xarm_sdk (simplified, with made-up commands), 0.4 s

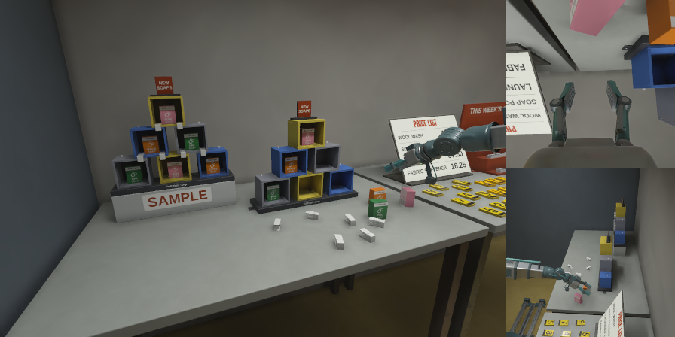R 783 110 123, 82 0 -58, 0 100 0, 55. Base. Camera 75 904 400, 92 -27 -27, -30 -95 -4
arm.set_servo_cartesian([783.0, 110.0, 123.3, 179.8, 54.7, 179.7])
arm.set_gripper_position(489)
base.move(0.0, 0.0, 0.0)

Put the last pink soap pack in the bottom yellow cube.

arm.set_servo_cartesian([773.0, 108.1, 120.4, 179.8, 54.7, 186.9])
arm.set_gripper_position(595)
base.move(0.0, -0.3, 0.0)
